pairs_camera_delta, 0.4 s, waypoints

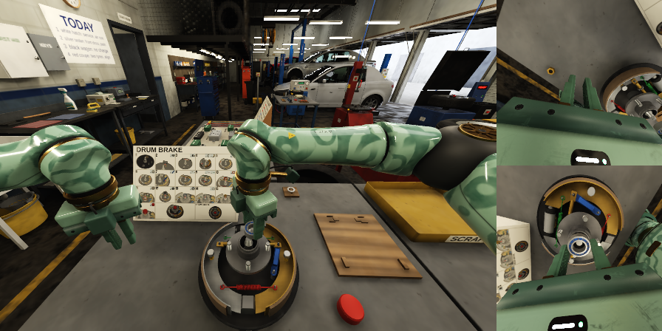R 10 145 398, 1 86 51, 46 45 -76, 41. L -272 163 363, 0 85 52, 89 -24 40, 16. Base. Head 0 31. Camera 1394, 0 -86 -51

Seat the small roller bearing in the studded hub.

R: position x=-11 y=+12 z=+2 rotation rx=+0.0 ry=-1.4 rz=-0.6 grip=-10 | L: position x=+1 y=+0 z=+1 | base forward=+0 left=+0 turn_left=+0.1
